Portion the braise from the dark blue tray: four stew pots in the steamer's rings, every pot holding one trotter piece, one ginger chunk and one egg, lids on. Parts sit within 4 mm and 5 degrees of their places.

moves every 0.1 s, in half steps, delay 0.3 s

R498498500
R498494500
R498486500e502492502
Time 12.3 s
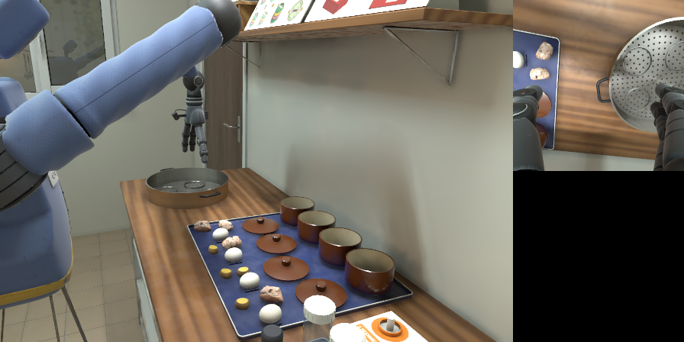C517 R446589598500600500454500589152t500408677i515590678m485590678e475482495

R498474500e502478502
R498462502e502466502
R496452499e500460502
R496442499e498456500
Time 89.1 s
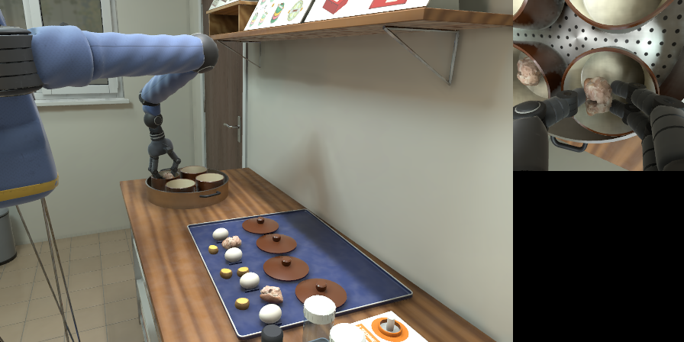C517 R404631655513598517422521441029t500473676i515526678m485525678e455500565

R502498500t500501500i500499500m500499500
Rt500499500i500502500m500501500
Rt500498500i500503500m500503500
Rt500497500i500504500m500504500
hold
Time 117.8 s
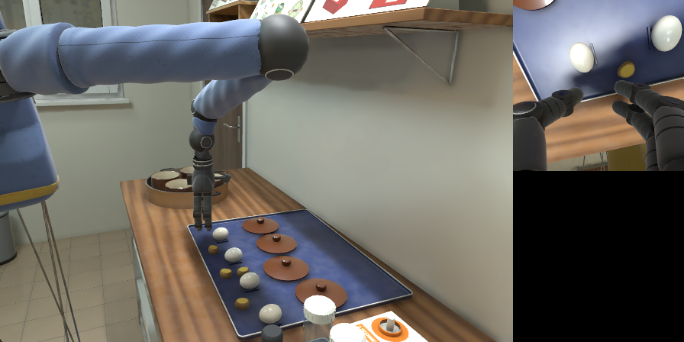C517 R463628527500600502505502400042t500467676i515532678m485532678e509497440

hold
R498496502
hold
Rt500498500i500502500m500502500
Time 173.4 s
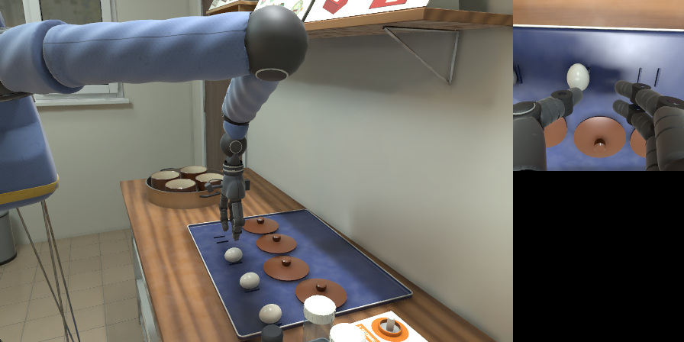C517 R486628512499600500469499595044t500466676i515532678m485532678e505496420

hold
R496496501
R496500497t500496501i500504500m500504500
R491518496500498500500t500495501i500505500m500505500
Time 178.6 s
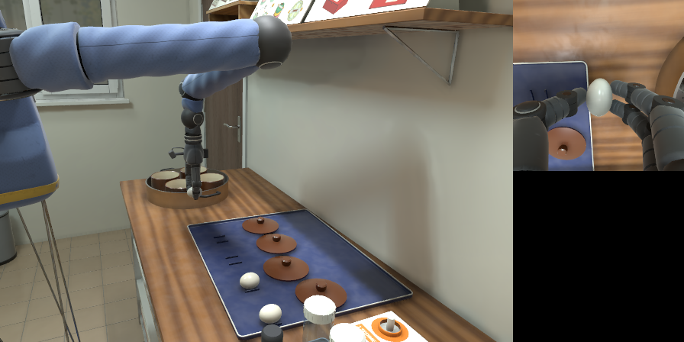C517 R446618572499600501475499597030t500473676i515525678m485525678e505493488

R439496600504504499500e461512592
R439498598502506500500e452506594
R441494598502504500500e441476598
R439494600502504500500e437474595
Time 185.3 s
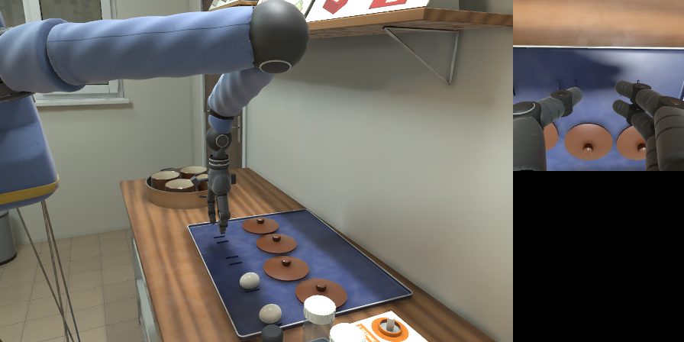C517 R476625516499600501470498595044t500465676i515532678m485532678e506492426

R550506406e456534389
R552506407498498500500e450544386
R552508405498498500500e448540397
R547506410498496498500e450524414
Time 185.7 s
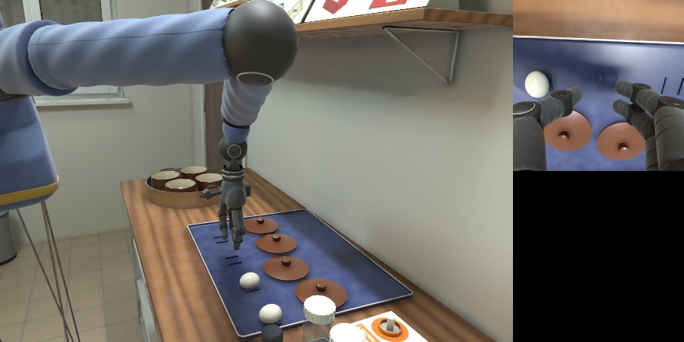C517 R487627496499600501467499594044t500465676i515532678m485532678e499496401

R540504426
R525502450498498498500
R509500477
R501496496
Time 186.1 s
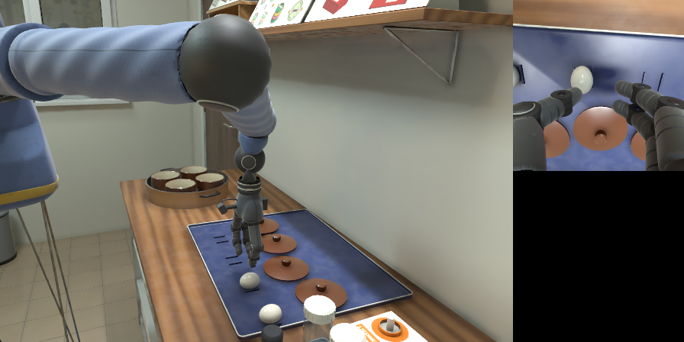C517 R498629476499600501465499594044t500465676i515532678m485532678e488503379

hold
hold
hold
hold
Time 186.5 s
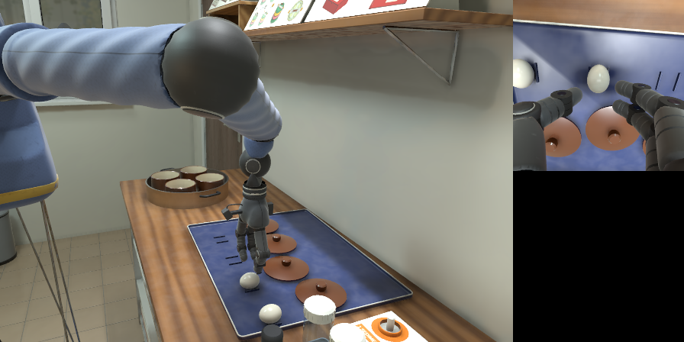C517 R501629472500600500465500594044t500465676i515532678m485532678e485505373

R495496503
hold
hold
hold
R491518496t500495500i500505500m500506500
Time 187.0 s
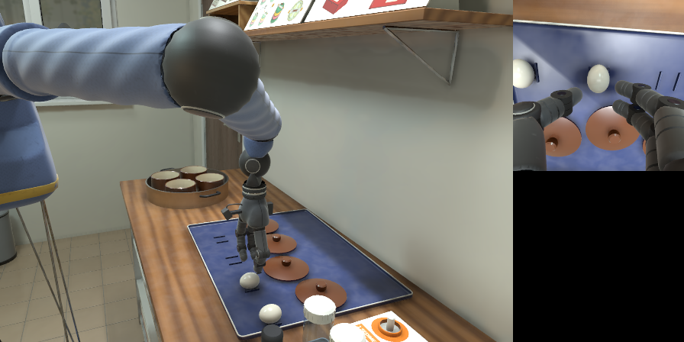C517 R500629472500600500465500594044t500465676i515532678m485532678e485504373

R484538490
R486550491m500505500
R491552496e504522503
R494542499i500501500e502520502
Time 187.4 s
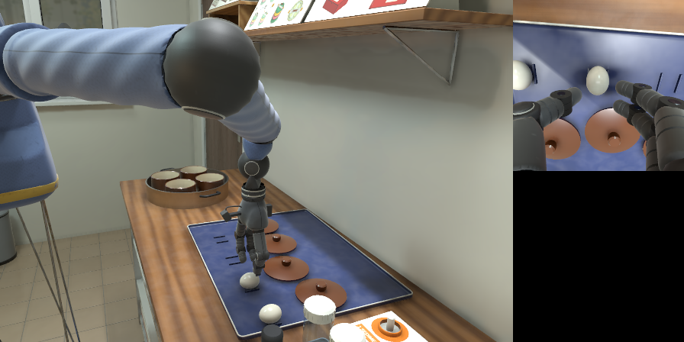C517 R500632471500600500465500594048t500463676i515534678m485535678e485505374

R496528499
R496512499
hold
hold
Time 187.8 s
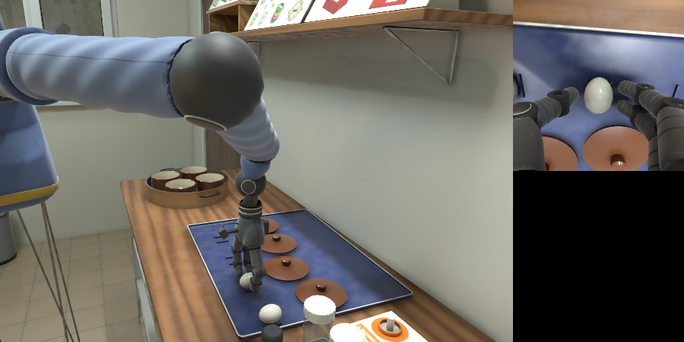C517 R498642470500600500465500594054t500461676i515537678m485538678e486509375

hold
Rt500504500i500496500m500495500
Rt500512500i500488500m500488500
Ri500488500m500488500
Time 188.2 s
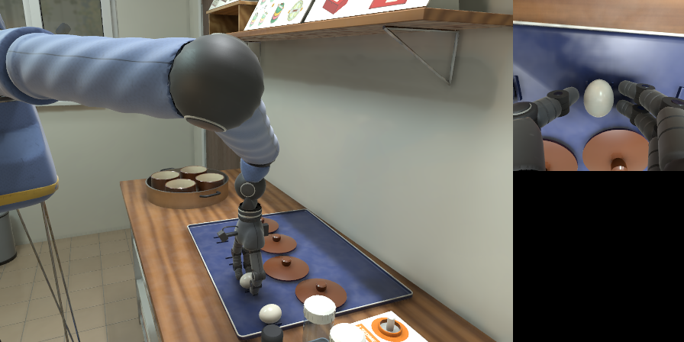C517 R498643470500600500465500594054t500461676i515537678m485538678e486509375

Rt500512500i500488500m500487500
Rt500499500i500500499m500499500
Rt500502499i500500499m500498499
Rt500504498i500498499m500497498
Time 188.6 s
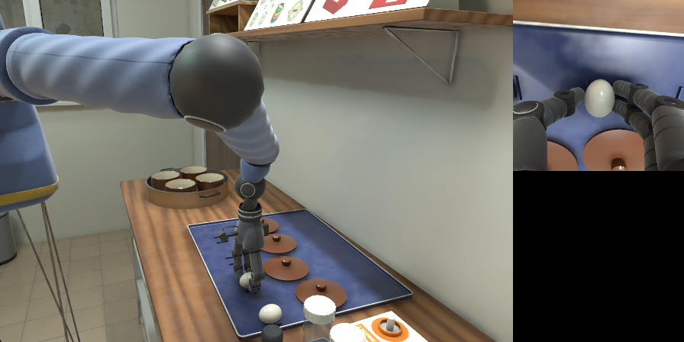C517 R498643470500600500465500594035t500470677i515528678m485529679e486509375

Ri500497499
R498492502t500506498i500496499m500495498
R498472502m500495499
R498446502t500505499
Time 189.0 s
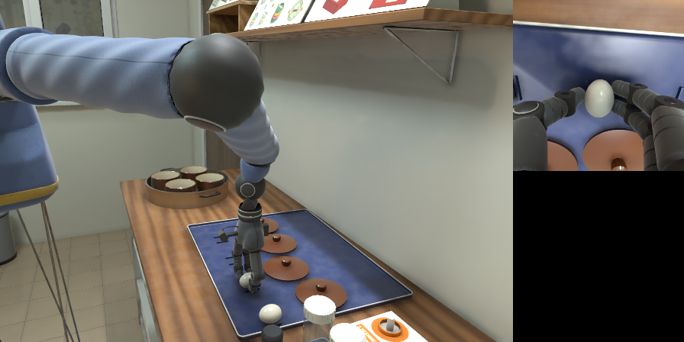C517 R498643470500600500465500594034t500471676i515527678m485528678e486509375

R496416507
R494400517
R486408546i500496499
R478428575498504502500e540466561
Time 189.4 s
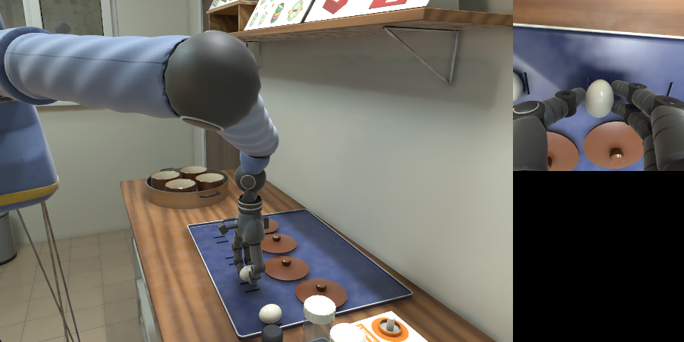C517 R498636471500600500465500594032t500472676i515526677m485527678e485508373

R472458598
R469482610497504504500
R467496612500504502500
R467494612502504502500i500497500e548482614
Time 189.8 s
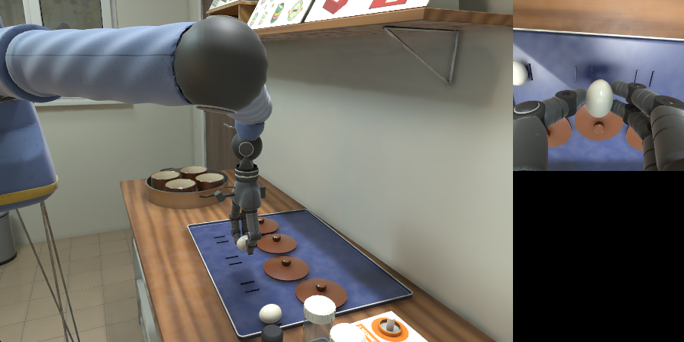C517 R495619482500600500466500594031t500472676i515526677m485526678e488504378

R466494607502504502500t500505499m500496499
R465494609500504500500
R465496609500504500500i500496499
R466496614502504502500m500495499e525492617
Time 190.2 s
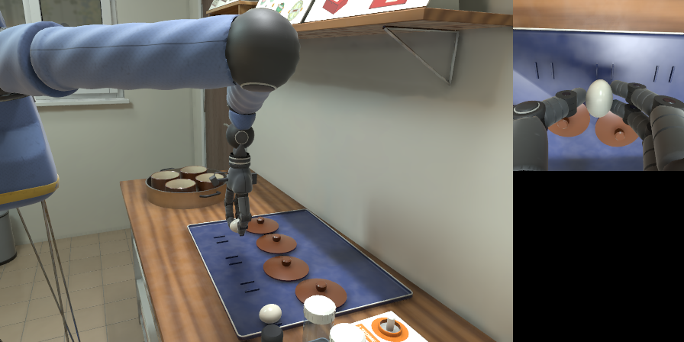C517 R489618505498600499469500595031t500472676i515525678m485526678e500499402

R467496612502504502500
R467494610502504500500
R468494608502504500500t500504499i500497499m500496499
R467496610502504500500t500503499i500498499m500497499e504500611
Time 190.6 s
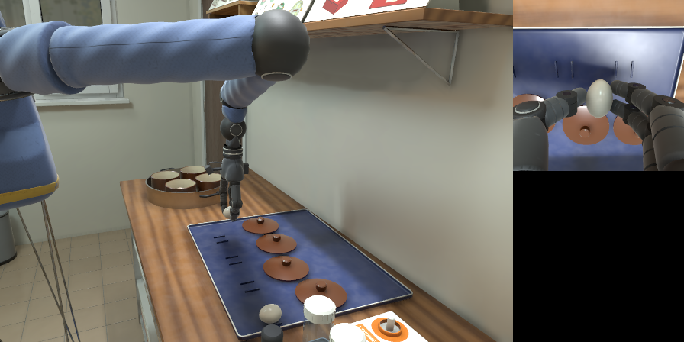C517 R482618529497600499472500596030t500473676i515525678m485526678e507496429

R467496610500504500500e499498614
R467494612500504500500e496502609
R465496611502504502500e491500604
R467496610502504500500e481474612
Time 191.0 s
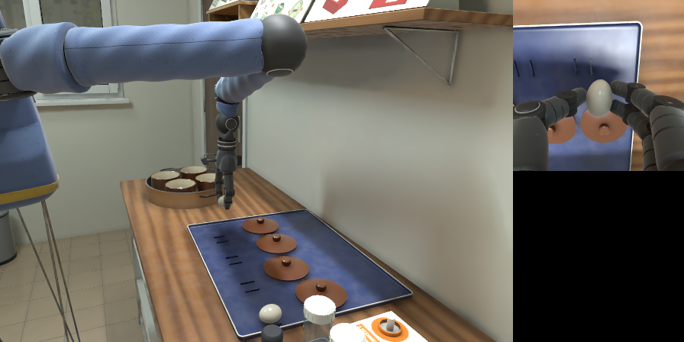C517 R476618552497600499475500597030t500473676i515525678m485526678e509496454

R468498608502504500500t500504499i500497499e475476613
R467494610502504500500m500496499e475492603
R467496610502506500500t500505499i500496499e474508599
R468496608i500497499e467510601
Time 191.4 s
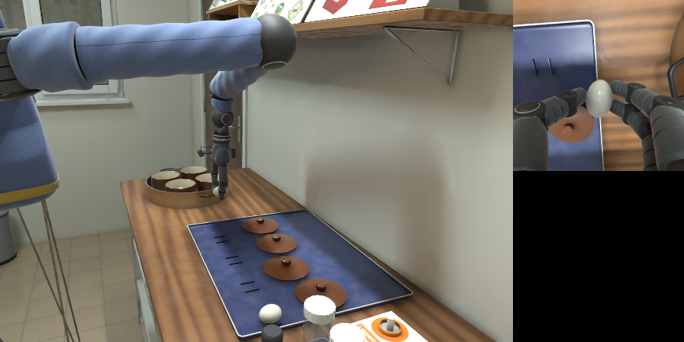C517 R470618575496600499478501597030t500473676i515525677m485526678e507493479

R467496610502504500500e463508599
R467494610502504500500t500504499
R467494612502504500500
R467496610500504500500t500505499i500496499
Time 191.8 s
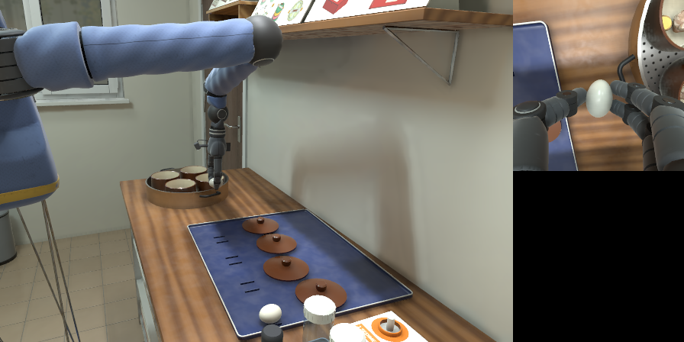C517 R463618598495600499481500598030t500473676i515525677m485526678e500492502

R465498609500504500500e445512597
R465498609502504500500t500504499i500497500e442514594
R468506606502504500500e441520588
R472522594i500496499e443530580
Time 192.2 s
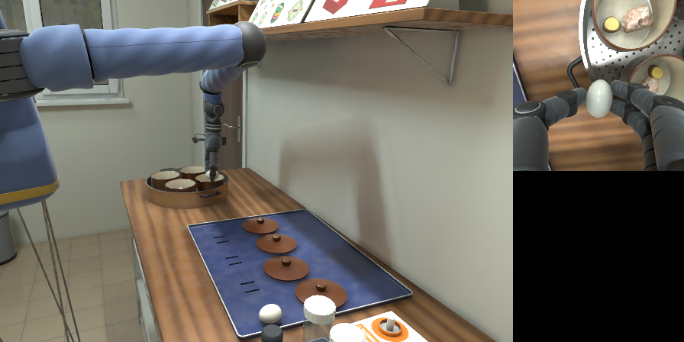C517 R457617622494600498484501599030t500473676i515525677m485526678e491494523

R481544561t500505499m500495499e458538557
R490558527
R497550504
R498530498
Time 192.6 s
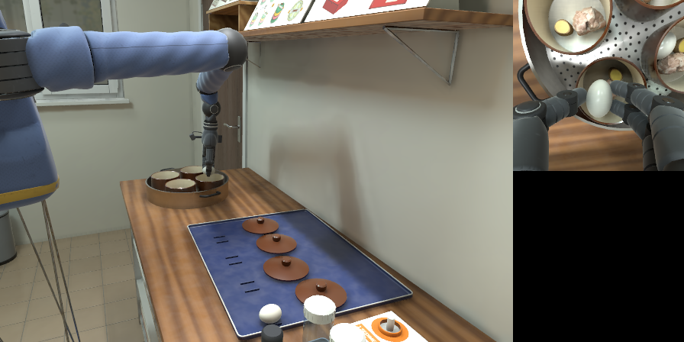C517 R451621643493600498486501599029t500473676i515525678m485526678e478497542

R498512498
R496502499t500503499i500498500m500497500
hold
Rm500497499
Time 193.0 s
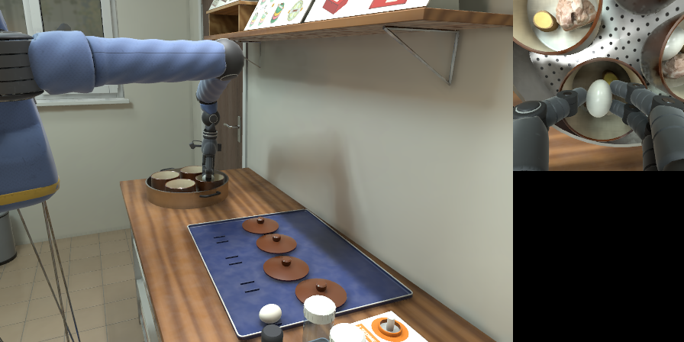C517 R451630644493600499486500599029t500473676i515524677m485525678e475504546

R498498500m500497499
R496498499t500501500i500499500m500499500
R494498501t500499500i500501500m500501500
Rt500498500i500502500m500502500
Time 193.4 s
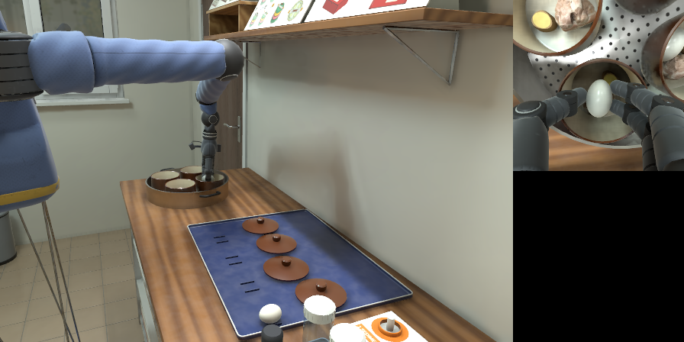C517 R451630644493600499486500599030t500473676i515525678m485526678e475505546

Rt500497500i500504500m500504500
Rt500496500i500505500m500505500
R498490500t500495500i500505500m500505500
R500460498i500504500
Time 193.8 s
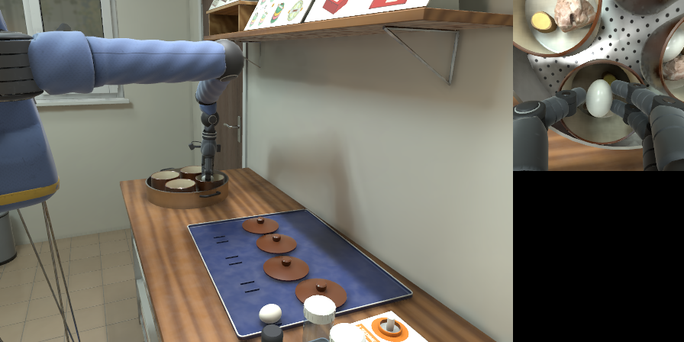C517 R450631644493600499486500599033t500471677i515526678m485527679e475505546

R504432491t500498500
R513432456e528458463
R522454421498498500500e545466440
R529478398496496499500e552476427
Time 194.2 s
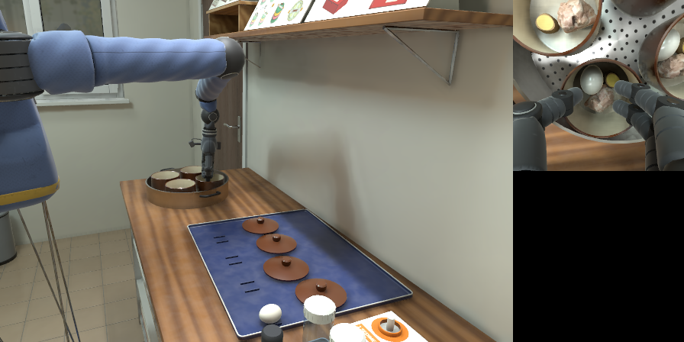C517 R451625644494600499486500599043t500466677i515532678m485532679e476503545

R531496390496496499500e553490419
R531500390496496499500e549496420
R531500390496496499500e545494419
R529500390494496499500e544494415
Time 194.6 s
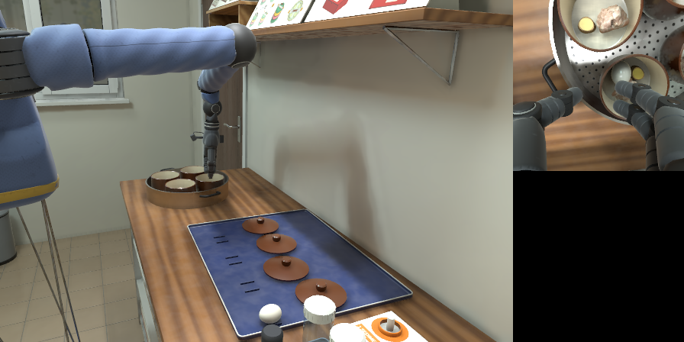C517 R456618627495600498484501599044t500466677i515532678m485533679e485495533

R531502388e540496414
R531502388496498499500e536498414
R531502390496496497500e532494413
R531504390495496497500
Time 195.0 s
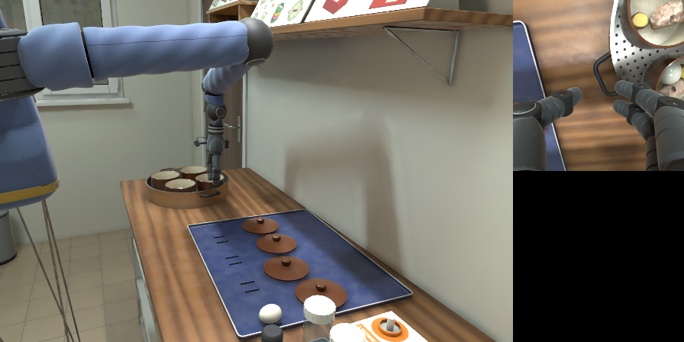C517 R463618604496600496482503598044t500466677i515532678m485533679e495492514

R531506390494496499500
R531504390
R531504390496496499500e519498408
R531504390495496497500e517494406
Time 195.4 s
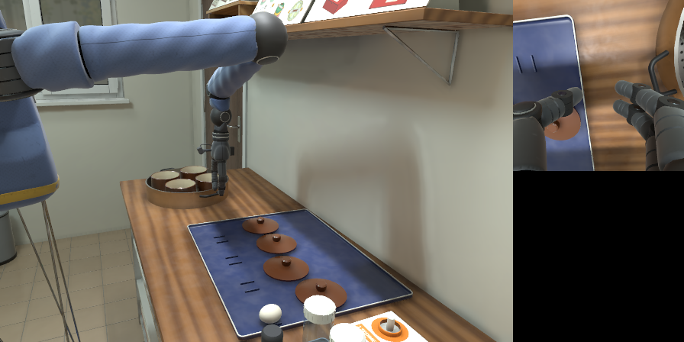C517 R470619580498600494480505598044t500466677i515532678m485533679e503491494

R529504392e514500405
R531506390496496499500e510502400
R531506390496496499500e507504397
R531504390495496497500e503504398
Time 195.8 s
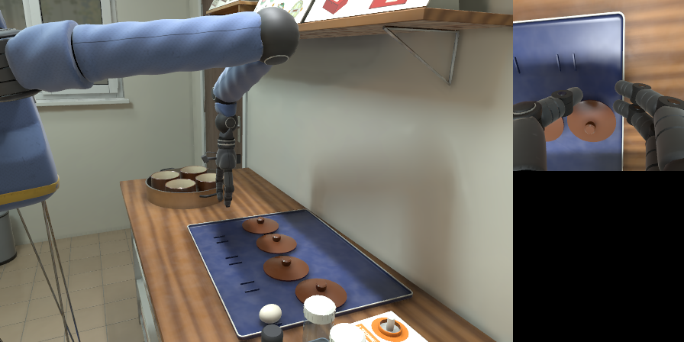C517 R477621557499600492477507597044t500466677i515532678m485533679e507490474

R531504390e499504398
R530504392496496499500e494506399
R530504392496496499500e490508392
R529506390496496497500e485514395
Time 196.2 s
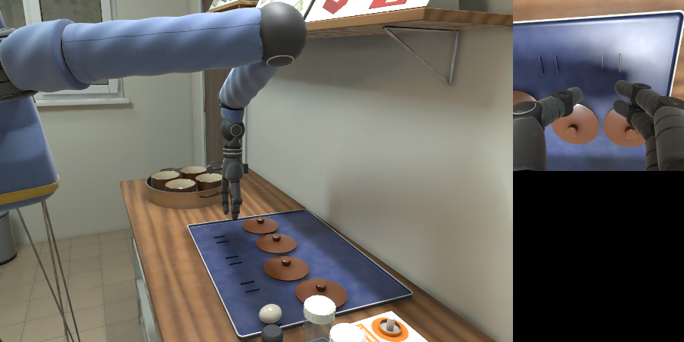C517 R484623534500600490474509596044t500466677i515532678m485533679e509490452

R531504390496498497500e480514390
R531502390495498497500e477512393
R529508390495496497500e473518394
R532502392496496497500e467514395
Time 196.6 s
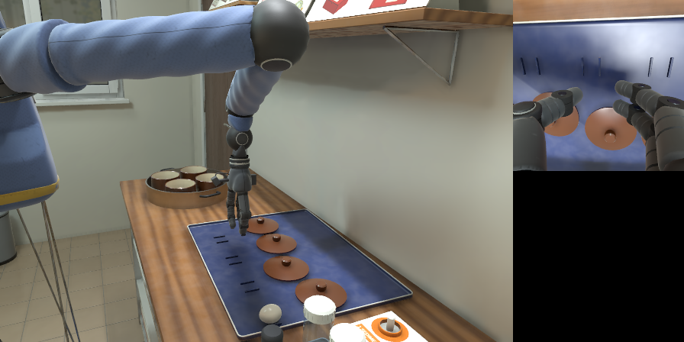C517 R491624510501599489472511595044t500466677i515532678m485533679e507492428

R531504390496496497500
R531504390496496497500
R531504390
R531504390495498497500
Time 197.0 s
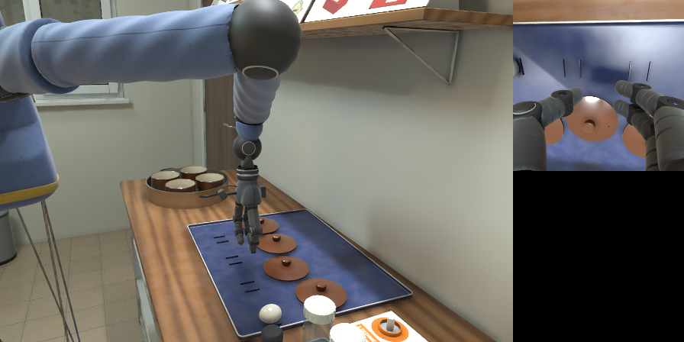C517 R498626487503599487470513594044t500466677i515532678m485533679e501494405

R529506392495496497500
R531506390495496497500e441526410
R530504394496496497500
R525502409
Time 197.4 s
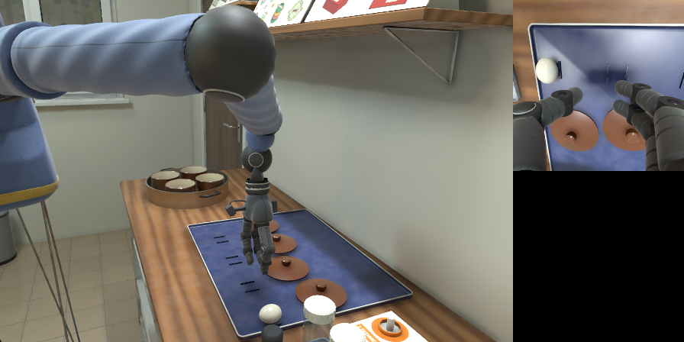C517 R505627464504599485468516593044t500466677i515532678m485533679e490500382

R520502424496498497500
R511500457
R503498486
hold
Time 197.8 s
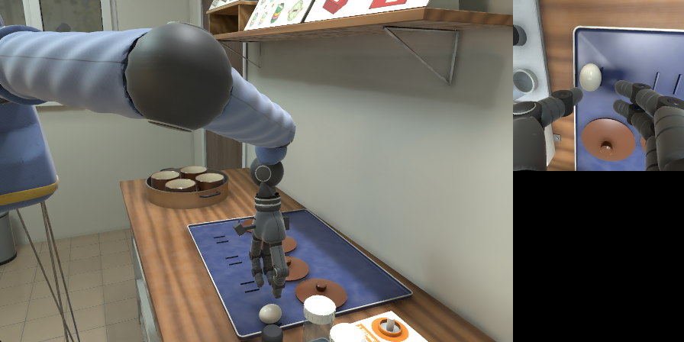C517 R511629442505599484466517592044t500466677i515532678m485533679e477507363

R498496502498500500500
R496500499t500496500i500504500m500503500
R489516496t500495500i500505500m500505500
R484536490500502500500
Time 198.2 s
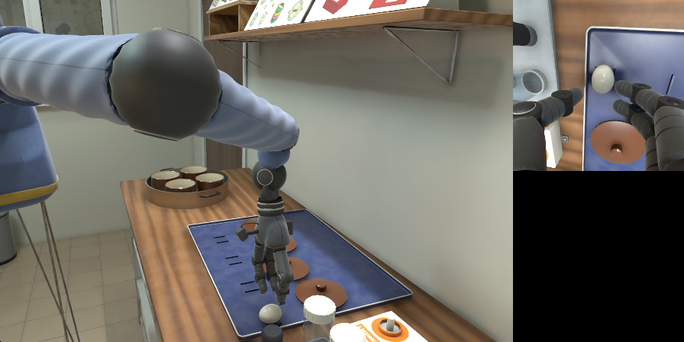C517 R513629439506598483465518592044t500466677i515532678m485533679e474509359

R485546493
R491548496500502500500
R496540501
R496528501
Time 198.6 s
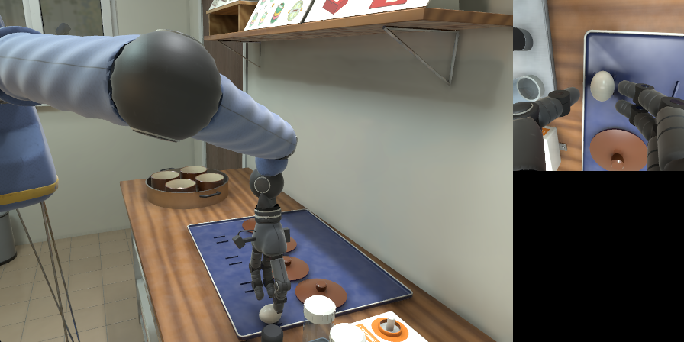C517 R511635437506598482466519592053t500461677i515537678m485537679e474509360

R496512499
hold
Rm500501500
hold
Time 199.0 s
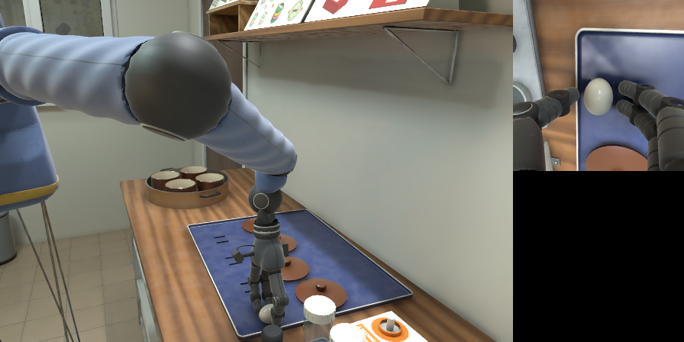C517 R510643438506598482466519592053t500461677i515537678m485537678e476509362

Rt500505500i500496500m500496500
Rt500512500i500488500m500488500
Rt500512500i500488500
Rt500513500i500488500m500488500
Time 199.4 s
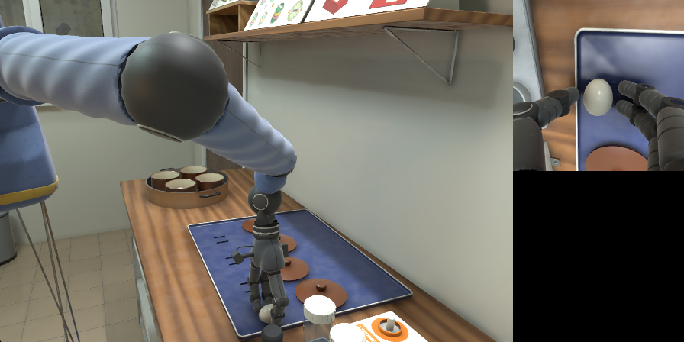C517 R510643437506598483466518592053t500461677i515537678m485537678e476509362

Rt500501499i500500499m500500499
Rt500503498i500499498m500497498
Rt500504497i500497498m500496498
hold
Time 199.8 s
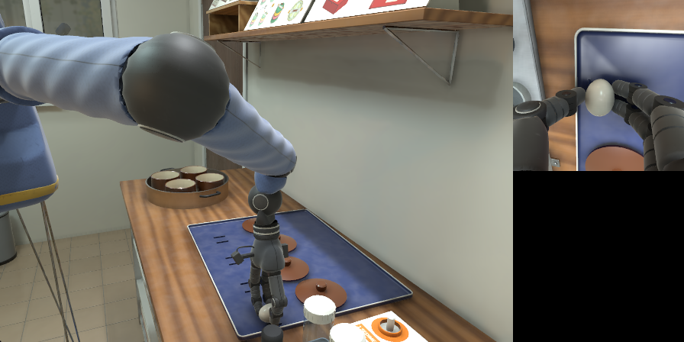C517 R510643437506598482466518592034t500471678i515528679m485529679e476509362

R498492502t500505499i500496500m500494499
R498472502
R498452500
R496458501
